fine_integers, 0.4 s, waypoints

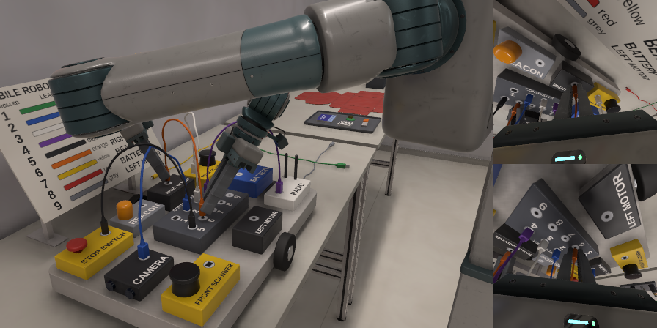R 413 286 130, 29 44 -85, -83 55 0, 13. L 607 238 135, -24 -36 -90, 83 -56 0, 13. Base. Camera -119 825 542, 57 -72 -39, -79 -62 0
41268,28609,13022,-12408,23175,3617,1270,60694,23785,13493,25385,13559,-5669,1271,0,0,0

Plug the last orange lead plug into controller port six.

41262,28633,12418,-12413,23132,3621,0,60688,23786,12978,25385,13590,-5626,0,0,2,-1
